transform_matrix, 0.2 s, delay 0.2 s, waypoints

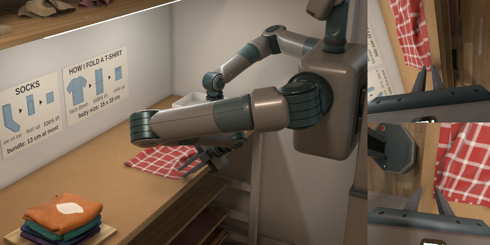R 529 -220 21, -9 0 -100, 100 -1 -9, 45. L 521 67 31, 73 -1 -68, -68 0 -73, 17. Base. Camera -311 1519 892, 46 -80 -37, -87 -50 -1
right matrix: 0.012 0.996 -0.093 0.529 1.000 -0.012 0.004 -0.220 0.003 -0.093 -0.996 0.021; gripper: 0.045
left matrix: -0.007 -0.682 0.731 0.521 -1.000 0.003 -0.007 0.067 0.002 -0.731 -0.682 0.031; gripper: 0.017
base: 0.000 0.000 0.000

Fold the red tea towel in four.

right matrix: 0.007 0.997 -0.072 0.513 1.000 -0.007 0.005 -0.220 0.005 -0.072 -0.997 0.025
left matrix: -0.003 -0.686 0.728 0.503 -1.000 0.001 -0.003 0.066 0.001 -0.728 -0.686 0.041; gripper: 0.020
